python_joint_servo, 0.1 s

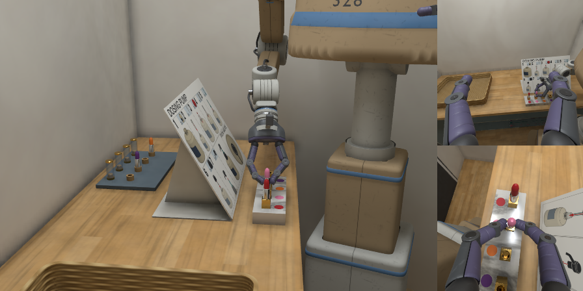R joints -42 11 -9 122 -10 -40 90, 227 -197 936, 56 26 -79, 42 -91 0, 9, tips 0 -12 145, 0 13 146. L joints 9 62 -3 141 -38 14 163, 310 132 1329, 29 -95 -15, -96 -29 -3, 126, tips 0 75 146, 0 -74 147. Torso joints 719. Base. Camera 1201 169 1354, -85 -43 -30, -45 89 -1
right.servo_j([-0.736, 0.195, -0.163, 2.129, -0.177, -0.702, 1.565])
right.gripper.move(0.009)
right.move_thumb(0.000, -0.012, 0.145)
right.move_index(0.000, 0.013, 0.146)
left.servo_j([0.158, 1.075, -0.054, 2.457, -0.671, 0.242, 2.845])
left.gripper.move(0.126)
left.move_thumb(0.000, 0.075, 0.146)
left.move_index(0.000, -0.074, 0.147)
torso.move(0.719)
base.move(0.000, 0.000, 0.000)

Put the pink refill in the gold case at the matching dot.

right.servo_j([-0.723, 0.190, -0.165, 2.083, -0.173, -0.676, 1.557])
right.gripper.move(0.000)
right.move_thumb(0.000, 0.015, 0.129)
right.move_index(0.000, -0.028, 0.119)
left.servo_j([0.162, 1.074, -0.057, 2.457, -0.672, 0.241, 2.847])
